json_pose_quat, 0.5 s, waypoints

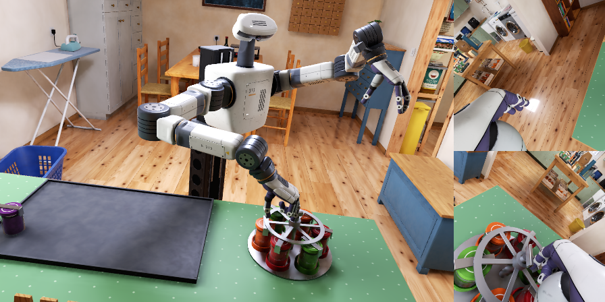R 547 -408 129, 1 1 -100, 81 59 1, 36, tips 15 12 125, 13 83 125, 6 44 74, -10 40 66, -21 39 60. L 630 -19 414, 0 0 -100, -100 0 0, 96, tips 15 12 123, 21 -106 124, 4 -106 125, -13 -107 122, -28 -104 102. Base. Camera 920 -1146 684, -57 71 -42, 75 65 9
{"right": {"position": [0.547, -0.408, 0.129], "rotation": [0.002, 0.452, 0.892, 0.004], "gripper": 0.036, "thumb": [0.015, 0.012, 0.125], "index": [0.013, 0.083, 0.125], "middle": [0.006, 0.044, 0.074], "ring": [-0.010, 0.040, 0.066], "little": [-0.021, 0.039, 0.060]}, "left": {"position": [0.630, -0.019, 0.414], "rotation": [0.001, 0.708, -0.707, 0.000], "gripper": 0.096, "thumb": [0.015, 0.012, 0.123], "index": [0.021, -0.106, 0.124], "middle": [0.004, -0.106, 0.125], "ring": [-0.013, -0.107, 0.122], "little": [-0.028, -0.104, 0.102]}, "base": [0.000, 0.000, 0.000]}

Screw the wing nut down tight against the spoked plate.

{"right": {"position": [0.533, -0.398, 0.128], "rotation": [-0.002, 0.403, 0.915, 0.000], "gripper": 0.034, "index": [0.016, 0.076, 0.125], "middle": [0.006, 0.043, 0.073], "ring": [-0.010, 0.040, 0.065], "little": [-0.021, 0.039, 0.059]}, "left": {"position": [0.629, -0.019, 0.415]}}
